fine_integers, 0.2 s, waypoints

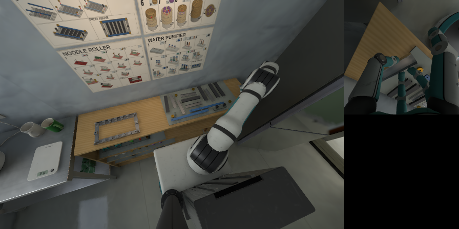R 438 -610 896, 1 0 -100, 24 97 1, 29, tips 0 -23 147, 89 -29 145, 13 18 146, -13 18 146, -89 -29 145. Base. Camera 6 163 1631, 49 -15 -86, -30 -96 0
43846,-60993,89601,3785,31114,68,2868,0,-2295,14689,8902,-2877,14486,1307,1787,14646,-1287,1777,14642,-8949,-2857,14503,0,0,0

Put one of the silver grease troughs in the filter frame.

43832,-60921,89577,3784,31114,69,1378,0,-1038,14076,8942,-2877,14486,1212,891,14306,-1178,716,14235,-8992,-2878,14503,7,26,-3
